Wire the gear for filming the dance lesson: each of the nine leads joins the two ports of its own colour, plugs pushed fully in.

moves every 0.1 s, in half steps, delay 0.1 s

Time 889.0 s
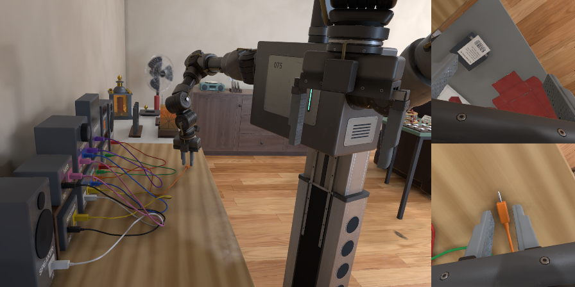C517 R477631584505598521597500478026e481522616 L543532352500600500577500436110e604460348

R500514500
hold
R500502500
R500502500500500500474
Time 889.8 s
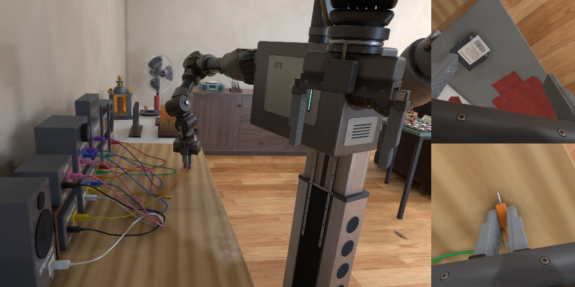C517 R477632584505598521597500478011e481523615 L543532352500600500577500436110e604460348

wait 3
R490482505498492499500
R472466511498484499500
R443464519500468500500
R418476524500454500500
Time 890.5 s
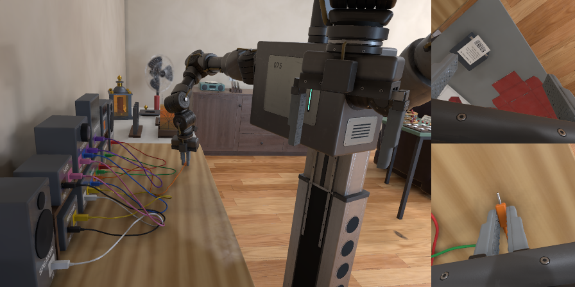C517 R472628586503598520599500488011e483520617 L543532352500600500577500436110e604460348

R402486526500446500500
R396492526499444502500
R394498525501442503500
R396500526501442503500
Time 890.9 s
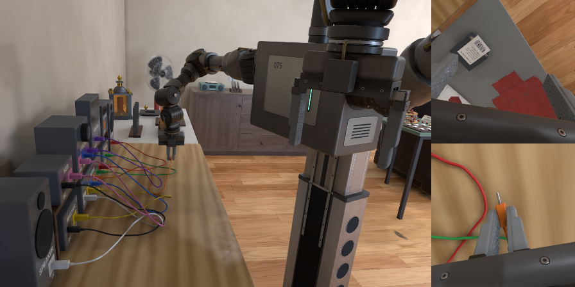C517 R452626591495598520597500525011e483520617 L543532352500600500577500436110e604460348

R398502525499442502500
R398504525499442502500
R401510524500444500500
R407518524502448501500
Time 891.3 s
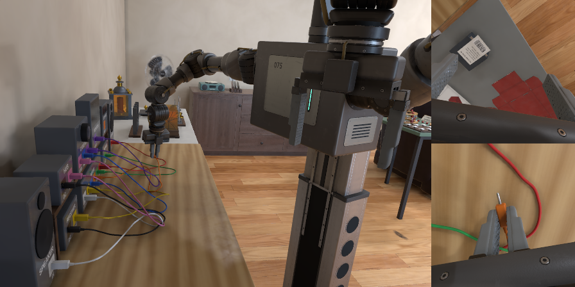C517 R432627596488598516581500559011e479521614 L543532352500600500577500436110e604460348

R431528516502462501500
R460534510501476503510
R484526502499490502509
hold
